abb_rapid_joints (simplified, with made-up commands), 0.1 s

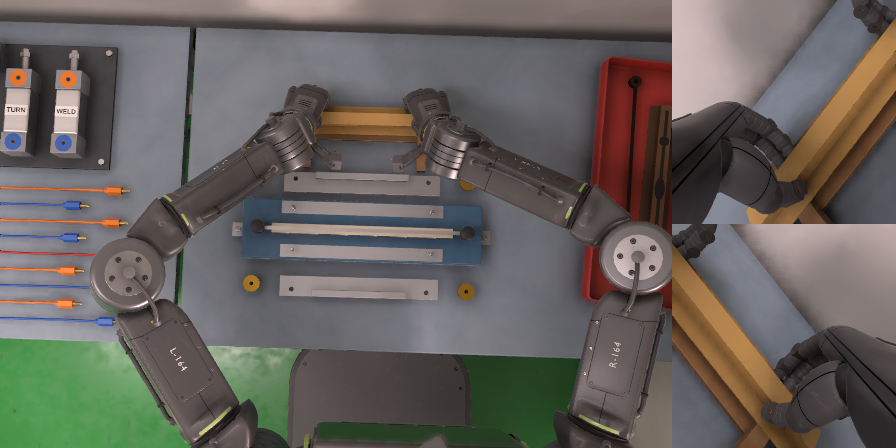R joints 99 18 -114 84 66 -49 65, 617 -14 28, 0 0 -100, 97 26 0, 17, tips 13 24 105, 20 56 106, 6 52 105, -8 33 52, -17 33 47. L joints 101 40 -115 92 68 -44 51, 617 158 27, 0 0 -100, -97 26 0, 18, tips 13 -23 104, 20 -55 105, 6 -51 105, -8 -34 53, -18 -33 48. Torso joints 599. Base. Camera 300 108 1240, 11 1 -99, 3 -100 0
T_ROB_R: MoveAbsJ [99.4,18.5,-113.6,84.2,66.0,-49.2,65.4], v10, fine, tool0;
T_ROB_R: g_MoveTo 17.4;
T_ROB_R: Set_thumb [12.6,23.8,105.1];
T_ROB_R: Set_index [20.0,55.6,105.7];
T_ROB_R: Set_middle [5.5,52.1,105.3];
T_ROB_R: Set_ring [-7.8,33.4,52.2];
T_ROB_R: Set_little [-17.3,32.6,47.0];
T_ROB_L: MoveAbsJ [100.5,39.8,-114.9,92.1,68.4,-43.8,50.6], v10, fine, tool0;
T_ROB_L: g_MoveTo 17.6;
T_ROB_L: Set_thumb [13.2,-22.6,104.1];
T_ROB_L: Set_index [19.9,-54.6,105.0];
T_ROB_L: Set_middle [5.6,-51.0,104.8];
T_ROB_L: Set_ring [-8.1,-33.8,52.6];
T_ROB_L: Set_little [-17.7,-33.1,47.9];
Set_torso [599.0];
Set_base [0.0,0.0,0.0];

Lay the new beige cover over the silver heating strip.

T_ROB_R: MoveAbsJ [99.3,18.4,-113.6,84.1,65.8,-49.0,65.5], v10, fine, tool0;
T_ROB_R: g_MoveTo 2.5;
T_ROB_R: Set_thumb [13.8,39.3,101.0];
T_ROB_R: Set_index [19.2,47.7,103.8];
T_ROB_R: Set_middle [5.2,46.4,102.8];
T_ROB_R: Set_ring [-8.7,33.4,49.4];
T_ROB_R: Set_little [-17.0,32.6,44.3];
T_ROB_L: MoveAbsJ [100.6,39.7,-114.9,92.0,68.5,-43.7,50.5], v10, fine, tool0;
T_ROB_L: g_MoveTo 3.2;
T_ROB_L: Set_thumb [13.4,-34.7,101.0];
T_ROB_L: Set_index [19.1,-49.0,103.4];
T_ROB_L: Set_middle [5.3,-46.0,103.0];
T_ROB_L: Set_ring [-8.0,-33.8,49.8];
T_ROB_L: Set_little [-17.2,-33.1,45.1];
Set_base [0.0,-0.1,0.0];
